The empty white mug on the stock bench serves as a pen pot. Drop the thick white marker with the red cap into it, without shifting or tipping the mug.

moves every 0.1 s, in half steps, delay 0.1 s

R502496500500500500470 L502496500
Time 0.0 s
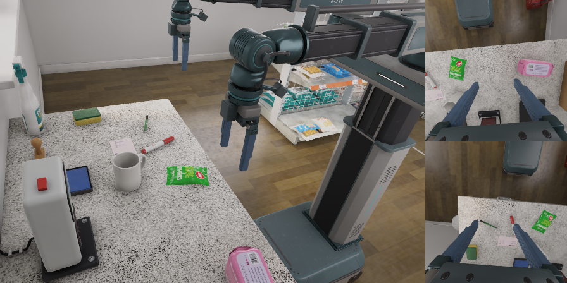C535 R480610521500600500543500410080e505547528 L521610395501600500543500410080e543547408

R501496494497498503500 L511496498496500499500
R500496484492494506500 L524496493492500500500
R498494473487490511500 L539494491485500501500
R496492466482486516500 L550494487482500500500
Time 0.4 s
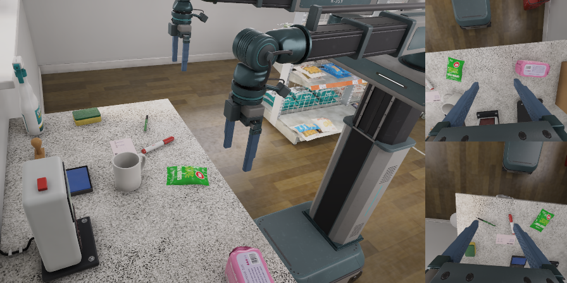C535 R480609518496600495546497411080e507547528 L525610393501600494543494410080e547547410

R495488460479484520500 L557492485478502499500
R494484455478484524500 L560488481475502500500
R495480453478486524500 L562486482473502500500
R494476455477486525500 L563484484476502498500
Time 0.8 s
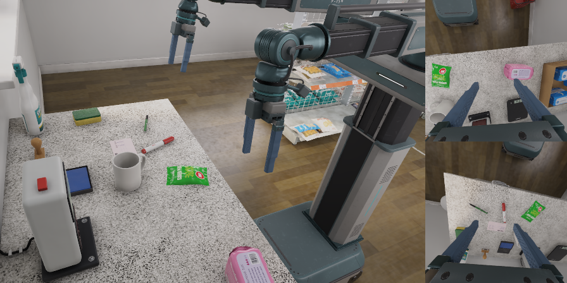C535 R478607508482596479557492418068e514547529 L537608390501597477542479412080e559547417

R494472457477486525500 L561482484476504498500
R496466458477488527500 L561480484476504498500
R495462460479490528500 L563476486474504498500
R497458462479490528500 L562474488474504498500
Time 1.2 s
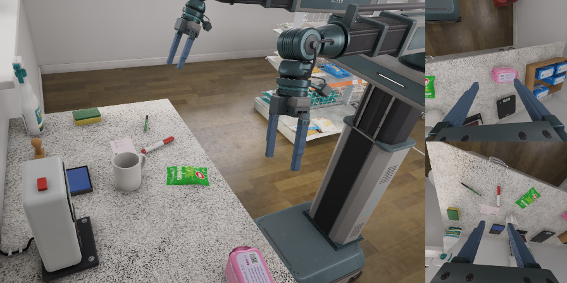C535 R477601499467586462565491425050e522547530 L550604386501592460539463416080e571547424

R496456466481492528500 L560472490476504498500
R497452470480494530500 L558472489476504498500
R498448473482496531500 L556470491478506499500
R499448479483498529500 L553470492478506499500
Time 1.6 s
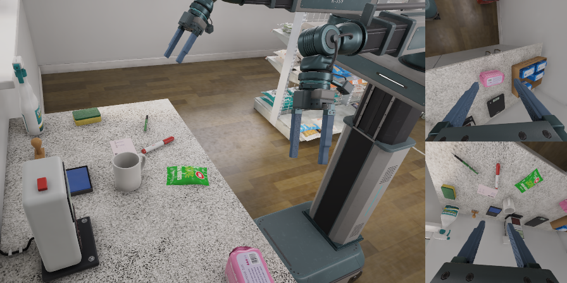C535 R476593493455574450570495429050e528547531 L561600384501584446536450421080e580547430

R499454485486500525500 L547474495480504499500
R500462492489500520500 L536478496484504498500
R501474494493500513500 L521486499
L510492500496500499500
